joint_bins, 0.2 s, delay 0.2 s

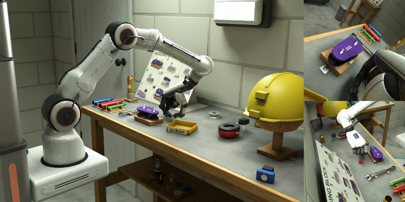R joints 12 37 79 3 99 -155, 627 0 17, -1 0 -100, -22 98 1, 3, tips 25 48 155, 26 82 157, 9 64 89, -15 61 79, -31 59 72. Torso joints 457. Base. Camera -511 -1127 533, 64 72 -26, 74 -67 -1

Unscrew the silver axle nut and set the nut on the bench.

128 129 129 129 126 128 0 128 128 128 128 128 128 128 128 128 128 128 128 128 128 128 128 128 128 128
